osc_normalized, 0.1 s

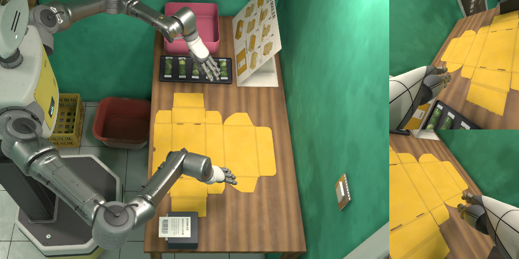R 654 -258 939, -26 -10 -96, 90 35 -28, 40, tips 30 104 101, 29 155 104, 5 165 110, -19 157 105. L 648 277 964, -13 11 -98, -74 65 17, 38, tips 30 -104 101, 28 -152 109, 5 -166 110, -19 -156 105. Base. Camera 518 -908 2418, 7 51 -85, 100 -7 4

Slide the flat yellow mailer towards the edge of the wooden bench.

[0.000, 0.000, 0.000, 0.000, 0.000, 0.000, 0.23, 0.000, 0.000, 0.000, 0.000, 0.000, 0.000, 0.000, 0.000, 0.000, 0.000, 0.000, 0.000, 0.007, 0.000, -0.027, -0.001, 0.001, -0.014, 0.26, 0.000, 0.000, 0.000, 0.000, 0.000, 0.000, 0.000, 0.000, 0.000, 0.000, 0.000, 0.000, 0.000, 0.000, 0.000]
